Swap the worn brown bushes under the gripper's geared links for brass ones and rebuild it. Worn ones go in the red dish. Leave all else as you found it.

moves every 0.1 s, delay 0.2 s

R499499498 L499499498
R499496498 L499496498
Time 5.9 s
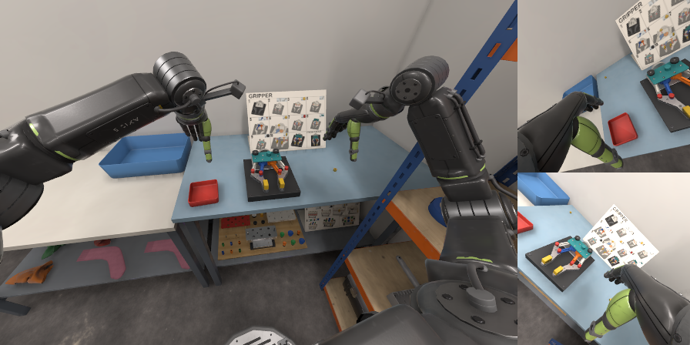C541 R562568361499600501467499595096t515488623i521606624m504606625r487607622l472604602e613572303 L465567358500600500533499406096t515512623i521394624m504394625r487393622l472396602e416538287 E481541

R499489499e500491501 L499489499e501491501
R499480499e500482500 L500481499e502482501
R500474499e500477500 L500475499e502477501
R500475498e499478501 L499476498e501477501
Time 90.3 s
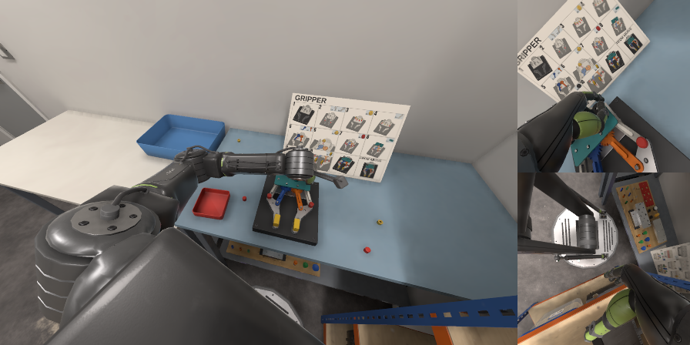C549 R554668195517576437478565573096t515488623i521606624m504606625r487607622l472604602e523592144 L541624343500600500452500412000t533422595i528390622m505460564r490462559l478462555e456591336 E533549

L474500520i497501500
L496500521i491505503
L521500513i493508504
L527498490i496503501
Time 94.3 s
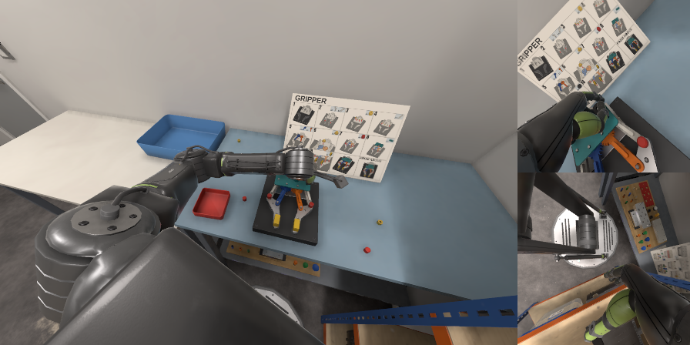C549 R554668195517576437478565573096t515488623i521606624m504606625r487607622l472604602e523592144 L542623342500600500452500412000t533422595i528391621m505460564r490462559l478462555e457590336 E533549

L474500520i497502501
L495499521i490506503
L521499512i492507503
L527499490i497503501
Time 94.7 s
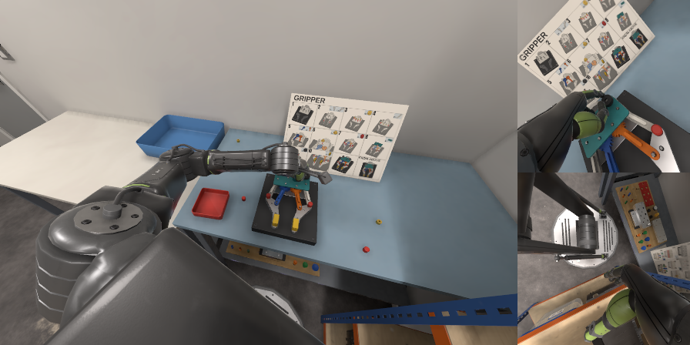C549 R554668195517576437478565573096t515488623i521606624m504606625r487607622l472604602e523592144 L534623348500600500451500413000t533422595i532386619m505460564r490462559l478462555e448589336 E533549

L516499471i500501501e519505499
L497499480i501500500
L480499502
L472500514
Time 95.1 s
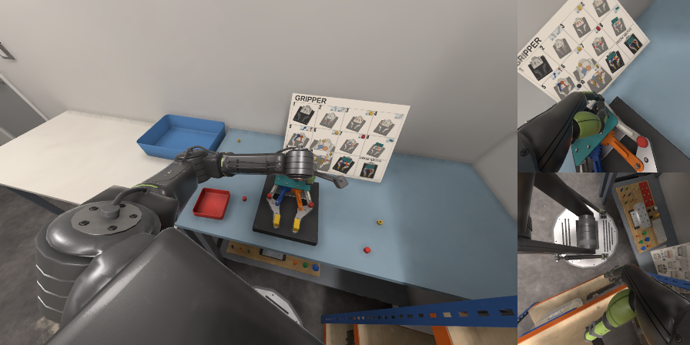C549 R554668195517576437478565573096t515488623i521606624m504606625r487607622l472604602e523592144 L542623343500600500452500412000t533422595i528390622m505460564r490462559l478462555e457591336 E533549

L471500518i497502501
L477499514i492505503
Li494507504
Li496503502
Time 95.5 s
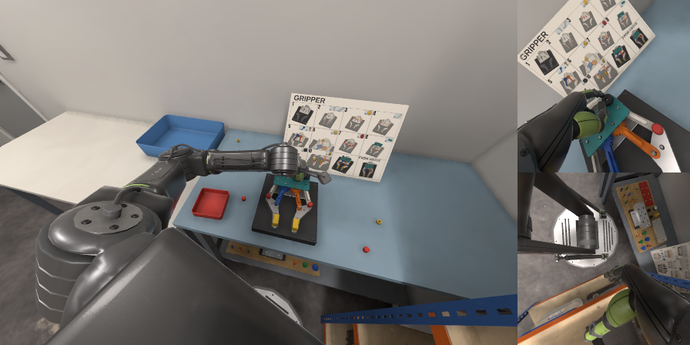C549 R554668195517576437478565573096t515488623i521606624m504606625r487607622l472604602e523592144 L532623348500600500451500413000t533422595i532385619m505460564r490462559l478462555e447589336 E533549

Li498502501
Li500501500
hold
L501500501
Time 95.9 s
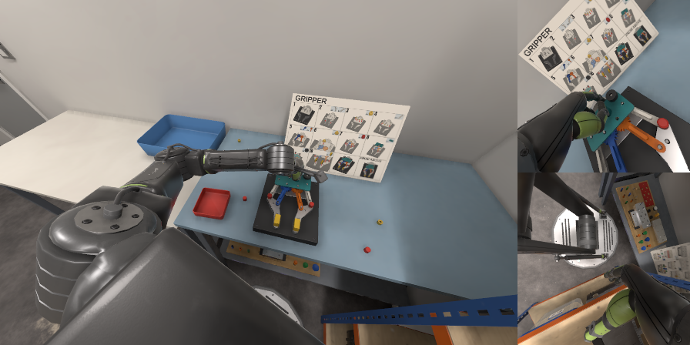C549 R554668195517576437478565573096t515488623i521606624m504606625r487607622l472604602e524592144 L532623348500600500452500412000t533422595i528390622m505460564r490462559l478462555e446588336 E533549

L501500501
hold
hold
L519499506
L534499508
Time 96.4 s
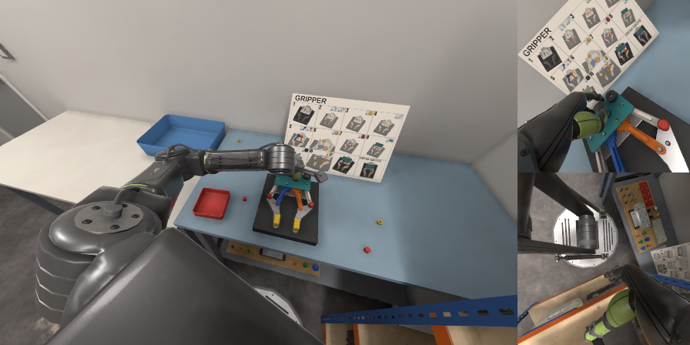C549 R554668195517576437478565573096t515488623i521606624m504606625r487607622l472604602e524592144 L532623348500600500452500412000t533422595i529390621m505460564r490462559l478462555e446589336 E533549

L530499489
L515500471
L495499480e497501500
L479499501
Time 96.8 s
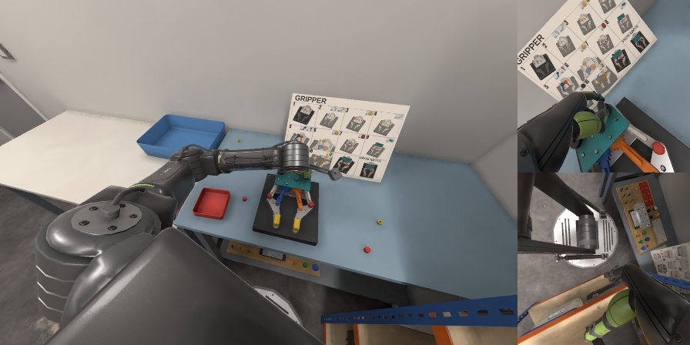C549 R554668195517576437478565573096t515488623i521606624m504606625r487607622l472604602e524592144 L542623348500600499452499412000t533422595i529390621m505460564r490462559l478462555e456590336 E533549

L472499514
L475500519i497502501
L496499521i491505503
L521500512i493509504
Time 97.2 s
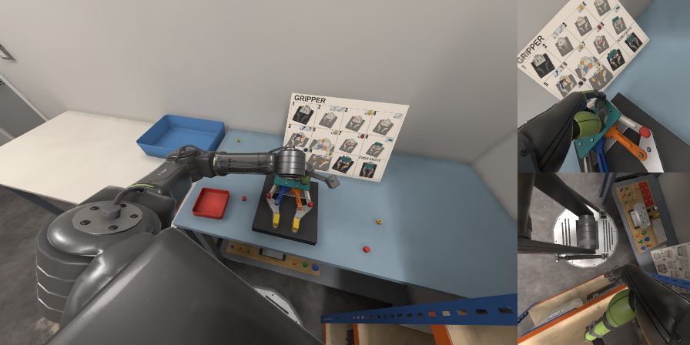C549 R554668195517576437478565573096t515488623i521606624m504606625r487607622l472604602e523592145 L536623346500600500450500413000t533422595i538382617m505460564r490462559l478462555e447589337 E533549

L527499489
L516499470i499501501
L497499480i500499500
L480499502
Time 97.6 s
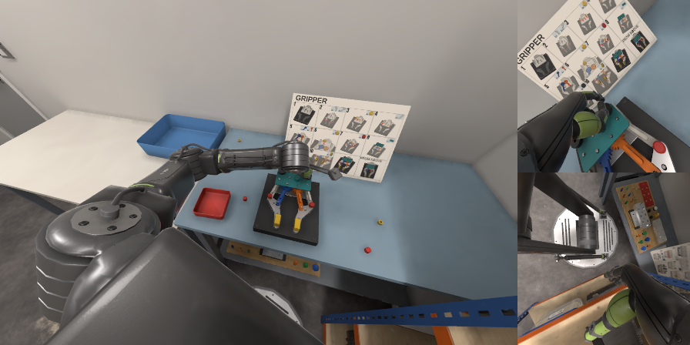C549 R554667195518576437478565573096t515488623i521606624m504606625r487607622l472604602e524592144 L543623346500600499452500412000t533422595i528391621m505460564r490462559l478462555e458591336 E533549

L472499514e469492501
L474500519i497502501e472490501
L496499521i489503502e497494503
L521499513
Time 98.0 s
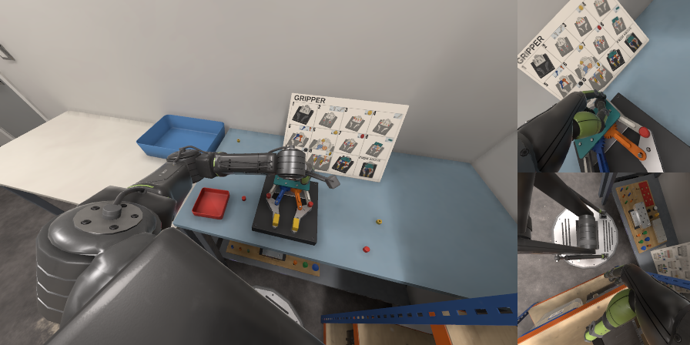C549 R554668195517576437478565573096t515488623i521606624m504606625r487607622l472604602e523592145 L536623346500600500450500413000t533422595i539382617m505460564r490462559l478462555e447589337 E533549

L527499490i497504502
L516499470i500503501
L496499480
L480499502i501500500
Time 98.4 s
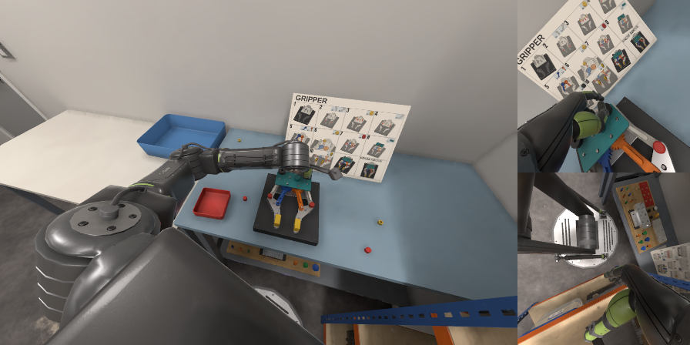C549 R554667195518576437478565573096t515488623i521606624m504606625r487607622l472604602e524592144 L543623346500600499452499412000t533422595i528390621m505460564r490462559l478462555e458590336 E533549

L472499515
L474500520i497501501
L496500522i490504503
L521500513i491507504
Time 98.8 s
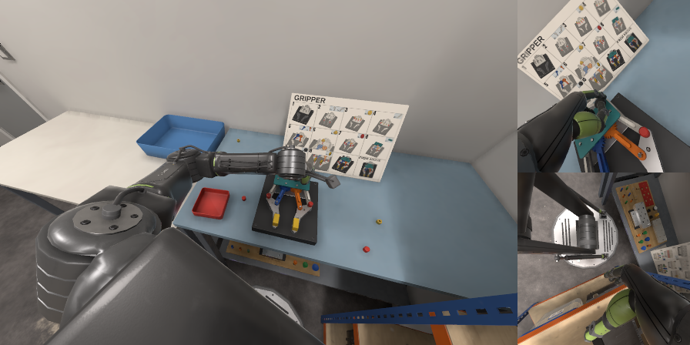C549 R554668195517576437478565573096t515488623i521606624m504606625r487607622l472604602e523592145 L536623346500600500450500413000t533422595i540383617m505460564r490462559l478462555e447589336 E533549

L527498490i496504501e530502502
L515498470i499501500
L496499480
L480500502
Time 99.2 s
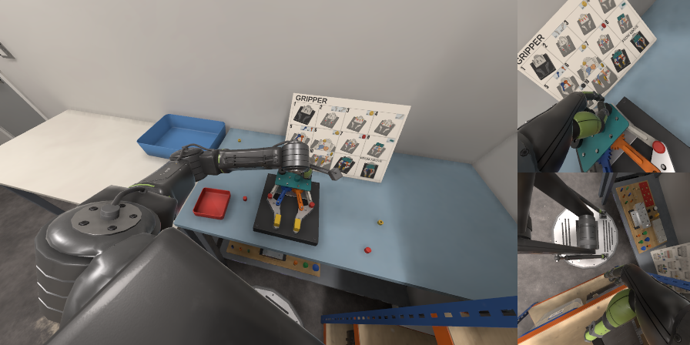C549 R554667195518576437478565573096t515488623i521606624m504606625r487607622l472604602e524592144 L542623348500600499452499412000t533422595i528390621m505460564r490462559l478462555e456590337 E533549

L473499515
L474500519i497502501
L496499521i491505503
L521499512i494506503
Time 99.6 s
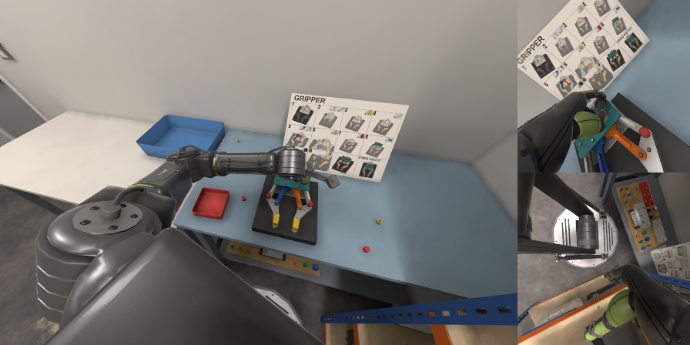C549 R554668195517576437478565573096t515488623i521606624m504606625r487607622l472604602e523592145 L536623346500600500450500413000t533422595i538382617m505460564r490462559l478462555e447589336 E533549

L527498490i496503502
L516499470i499502501
L496499480e498502499
L480499502i501500500e478494502
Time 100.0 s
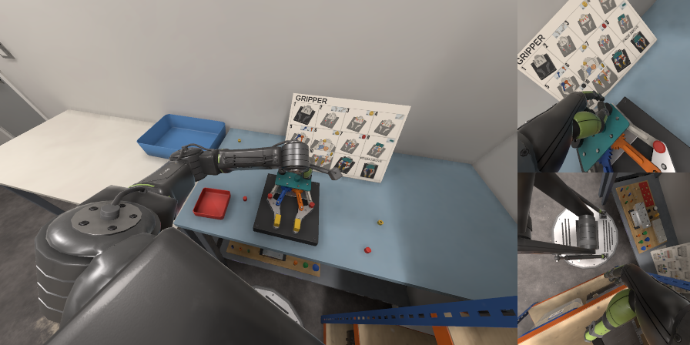C549 R554667195518576437478565573096t515488623i521606624m504606625r487607622l472604602e524592144 L543623346500600499452500412000t533422595i528390621m505460564r490462559l478462555e458591336 E533549

L472500515
L474500519i497501501
L496499522i491504503
L521500513i492507504
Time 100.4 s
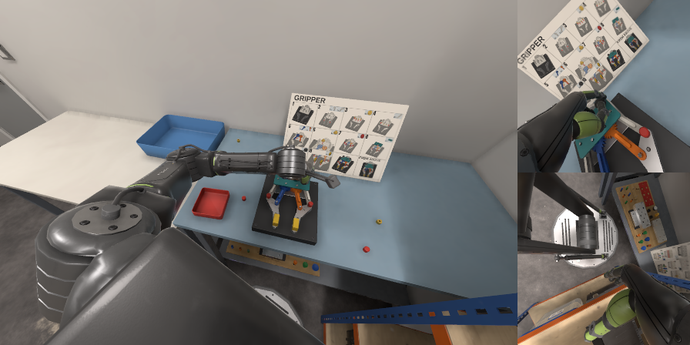C549 R554668195517576437478565573096t515488623i521606624m504606625r487607622l472604602e523592145 L536623345500600500450500413000t533422595i540382617m505460564r490462559l478462555e447588337 E533549

L527499490i495504501
L515499471i498502500
L496499480
L480499501i501499500
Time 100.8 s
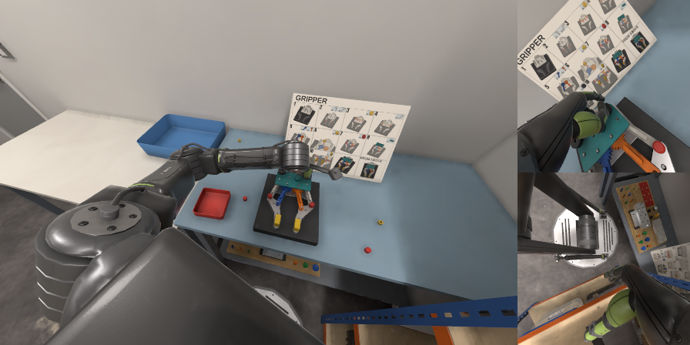C549 R554667195518576437478565573096t515488623i521606624m504606625r487607622l472604602e524592144 L542623348500600499452499412000t533422595i529390621m505460564r490462559l478462555e456590337 E533549

L473499515
L474500520i497502501e472490501
L495500521i491504503
L521499513i492508504
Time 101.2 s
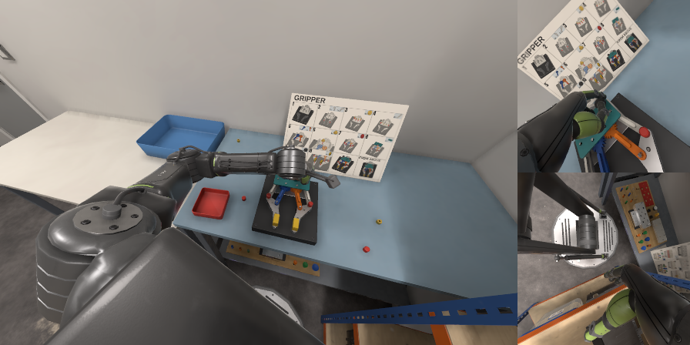C549 R554668195517576437478565573096t515488623i521606624m504606625r487607622l472604602e523592145 L537623344501600500450500413000t533422595i539385618m505460564r490462559l478462555e450590336 E533549

L527498490i496503501
L516498470i499501500
L497499479
L480500501
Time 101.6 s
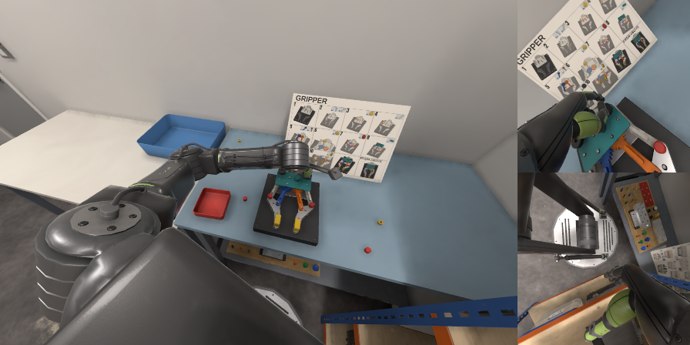C549 R554667195518576437478565573096t515488623i521606624m504606625r487607622l472604602e524592144 L542623348500600499452499412000t533422595i528390621m505460564r490462559l478462555e456589337 E533549

L472500515
L474500520i497502501
L496499522i491504503e498494503
L521499513i492507504e523498505
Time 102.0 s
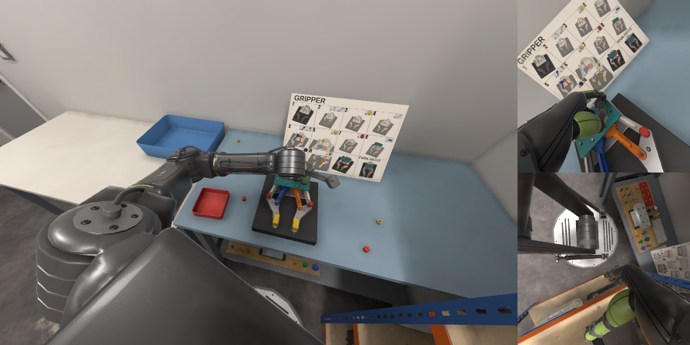C549 R554668195517576437478565573096t515488623i521606624m504606625r487607622l472604602e523592145 L537623344501600500450500413000t533422595i539385618m505460564r490462559l478462555e450590336 E533549

L527498490i496504502
L516499470i498502501
L496499479i500501500
L480499502
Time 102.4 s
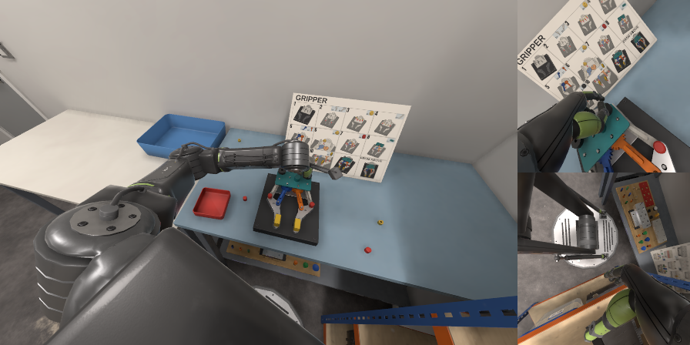C549 R554667195518576437478565573096t515488623i521606624m504606625r487607622l472604602e524592144 L542622348500600499452499412000t533422595i529389621m505460564r490462559l478462555e456589337 E533549

L472500515
L474500520i497502501
L496499521i490504503
L521499513i492507504
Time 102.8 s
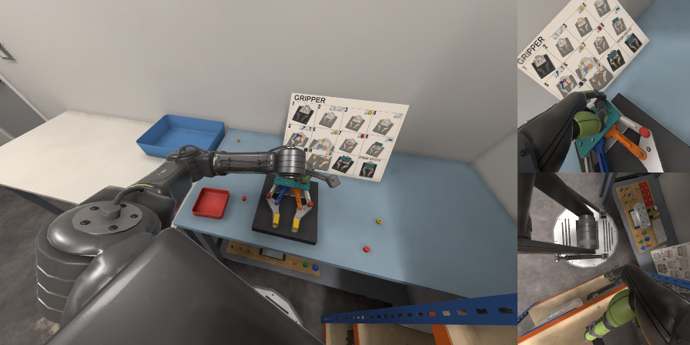C549 R554667195517576437478565573096t515488623i521606624m504606625r487607622l472604602e523592145 L537622344501600500450500413000t533422595i539385618m505460564r490462559l478462555e450590337 E533549

L527498490i496503502e529502502
L516499470i499502501
L496499480i500501500
L480500502
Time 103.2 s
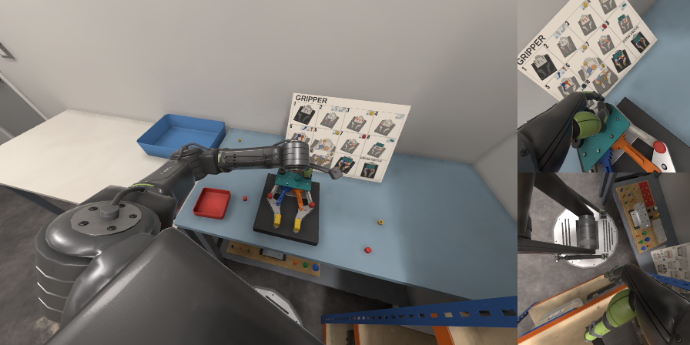C549 R554667195518576437478565573096t515488623i521606624m504606625r487607622l472604602e524592144 L542622348500600499452499412000t533422595i528389621m505460564r490462559l478462555e457589337 E533549

L473500514
L471500518i497501501
L477499515i491504502
Li494509504
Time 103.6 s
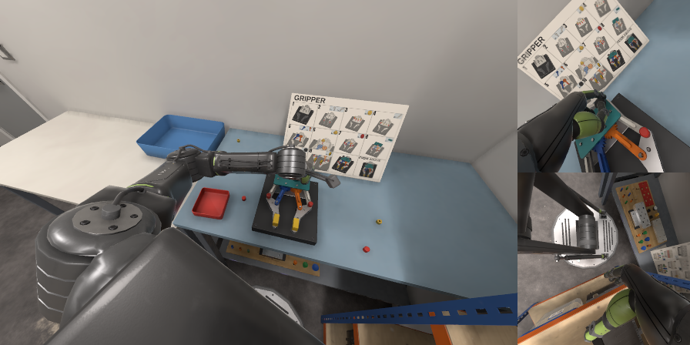C549 R554668195517576437478565573096t515488623i521606624m504606625r487607622l472604602e523592145 L537622344501600500450500413000t533422595i539385618m505460564r490462559l478462555e450589337 E533549

hold
L501499500i499501501
hold
hold
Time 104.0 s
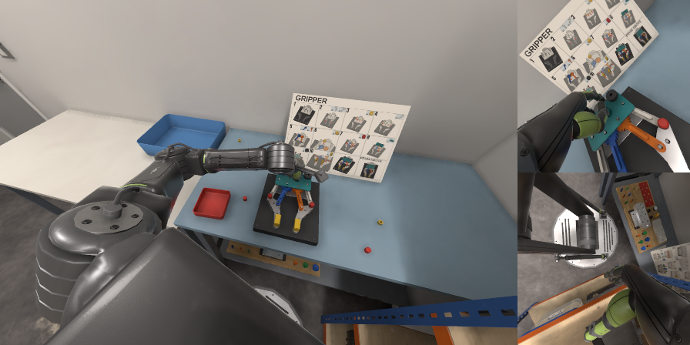C549 R554667195518576437478565573096t515488623i521606624m504606625r487607622l472604602e524592144 L532622348500600500452500412000t533422595i529391621m505460564r490462559l478462555e446588336 E533549

L519500508
L535501510
L531500490
L515499471e519505499
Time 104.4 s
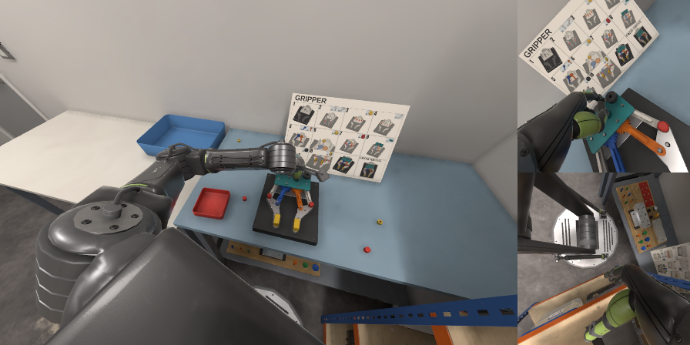C549 R554667195518576437478565573096t515488623i521606624m504606625r487607622l472604602e524592144 L538622350500600500452500412000t533422595i529391622m505460564r490462559l478462555e454589337 E533549

L495499480
L480499501
L473500514
L475501518i497503501
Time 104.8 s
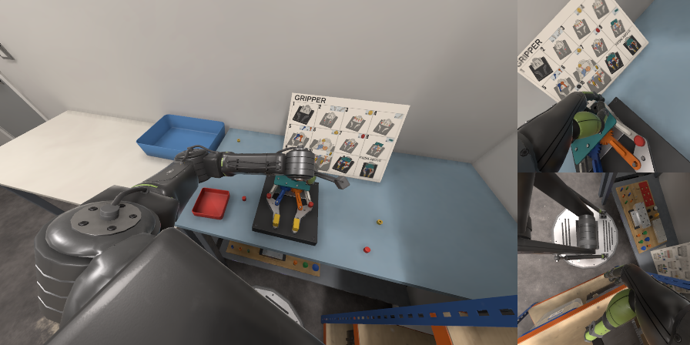C549 R554667195517576437478565573096t515488623i521606624m504606625r487607622l472604602e523592144 L541622343500600500452500412000t533422595i529391622m505460564r490462559l478462555e456590337 E533549

L499501516i496507504
L526500510i498504502
L529499490i499501500
L516499471i500501500e519504499
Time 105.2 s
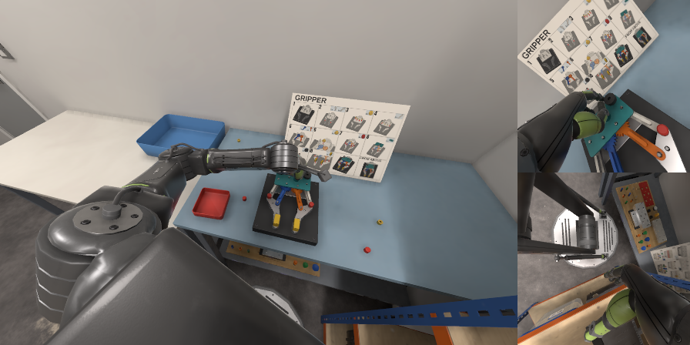C549 R554667195518576437478565573096t515488623i521606624m504606625r487607622l472604602e524592144 L538622350500600500452500412000t533422595i529389621m505460564r490462559l478462555e454589337 E533549

L495499481
L479499501
L472500514
L475501518
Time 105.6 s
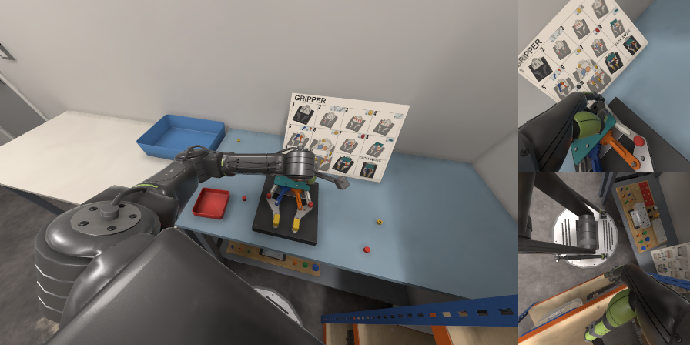C549 R554668195517576437478565573096t515488623i521606624m504606625r487607622l472604602e523592144 L541622343500600500452500412000t533422595i529390621m505460564r490462559l478462555e456590337 E533549

L499501517i496505502
L525499511i498506502
L529499489i499502501
L516499470i499501501
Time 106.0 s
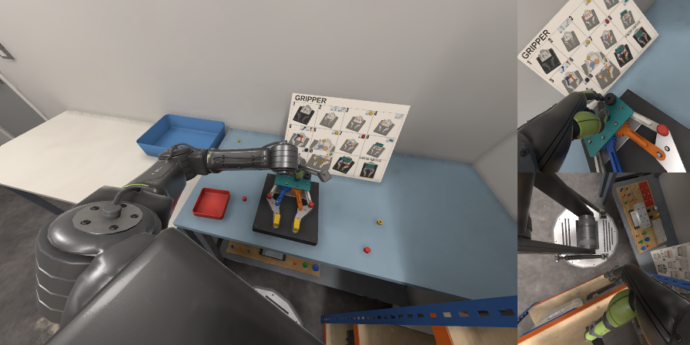C549 R554667195518576437478565573096t515488623i521606624m504606625r487607622l472604602e524592144 L536623349500600500452500412000t533422595i530389621m505460564r490462559l478462555e450589336 E533549

L496499481
L479499503e478495501
L472500515
L472501516
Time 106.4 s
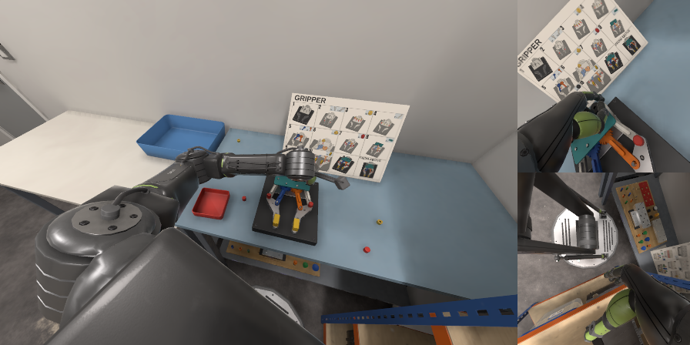C549 R554668195517576437478565573096t515488623i521606624m504606625r487607622l472604602e523592144 L542622343500600500452500412000t533422595i529390621m505460564r490462559l478462555e456591336 E533549

L480501510i496507504
Li498506502
Li499502500
hold
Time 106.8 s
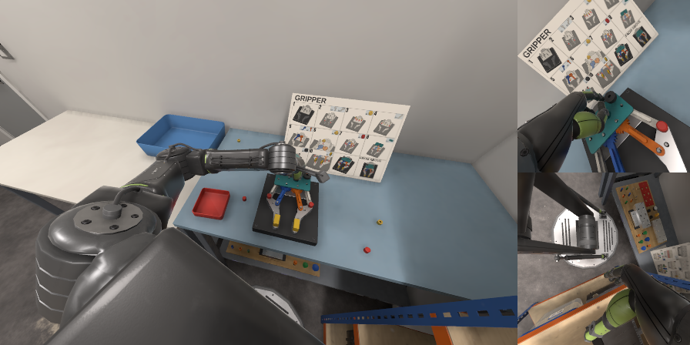C549 R554667195517576437478565573096t515488623i521606624m504606625r487607622l472604602e524592144 L532623348500600500452500412000t533422595i529389621m505460564r490462559l478462555e446588336 E533549

L501498500
L500494501
L501488501500501500500
L507483503500504500500
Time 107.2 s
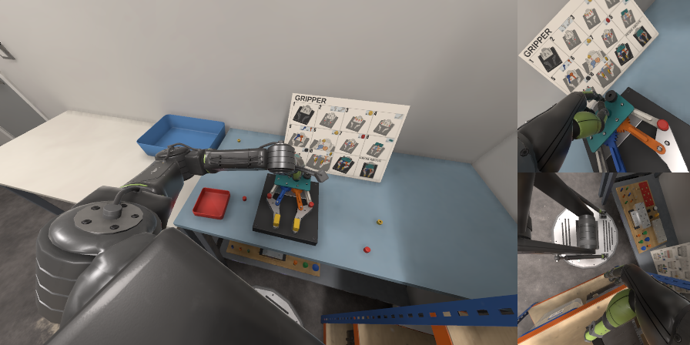C549 R554667195517576437478565573096t515488623i521606624m504606625r487607622l472604602e524592144 L532622348500600500452500412000t533422595i528391621m505460564r490462559l478462555e446588336 E533549

L514483506500507500500
L522488510500510500500
L527494511500512500500
L524497510500512500500
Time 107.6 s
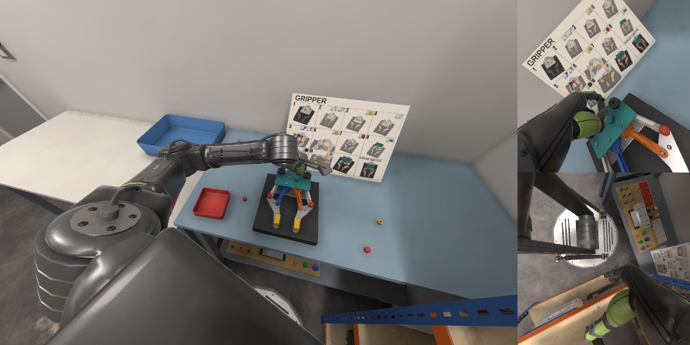C549 R554667195518576437478565573096t515488623i521606624m504606625r487607622l472604602e524592144 L535616349500600500447500415000t533422595i528391621m505460564r490462559l478462555e449586338 E533549

L520498509500510500500
L514499506501507500500
L509500503501504499500
L504500502
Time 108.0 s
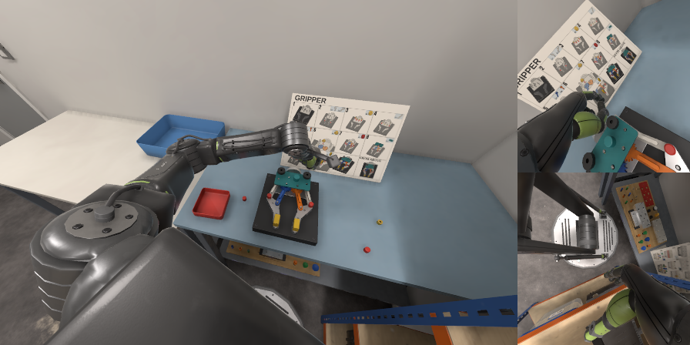C549 R554667195517576437478565573096t515488623i521606624m504606625r487607622l472604602e524592144 L546615354499600499433499426000t533422595i528391621m505460564r490462559l478462555e456584339 E533549

hold
L500499500500500500500
hold
hold
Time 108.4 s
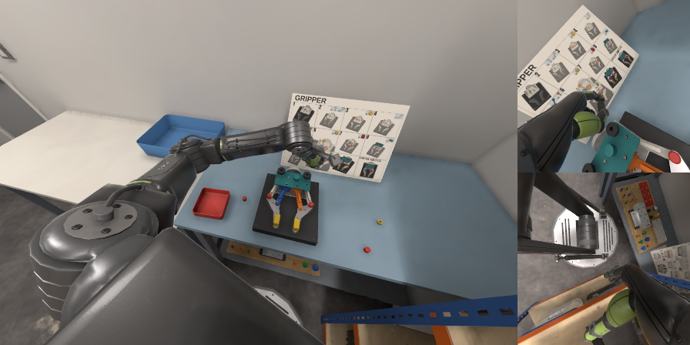C549 R554667195517576437478565573096t515488623i521606624m504606625r487607622l472604602e524592144 L547615355500600500431500428000t533422595i528391621m505460564r490462559l478462555e456584339 E533549

Lt500506508i500500501m500501504
Lt497527524i498503503m500500522r500500501
Lt490564531i496506503m500474552r500499503l501500502
Lt488571520i496504502m501441553r500500503l501499503
Lt486558504m501444533r500498505
Lt491531496i499499500m501466508l501500502
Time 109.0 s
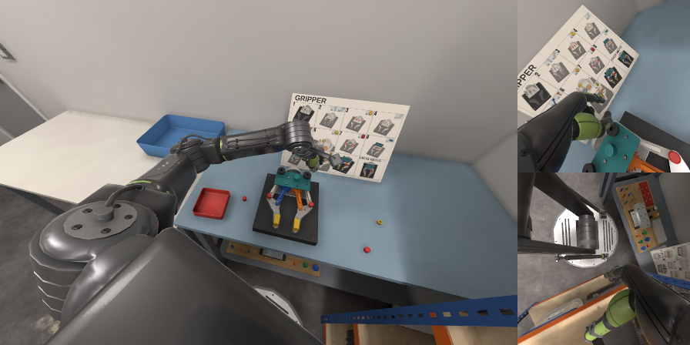C549 R554667195517576437478565573096t515488623i521606624m504606625r487607622l472604602e524592144 L547615355500600500431500428011t530452620i526393624m505458593r490462560l478462555e456584340 E533549

Lt495515496m500483499r500499503l500500502
Lm500490499
Lt499503499r500499501
Lt499497501i500502501m500503500
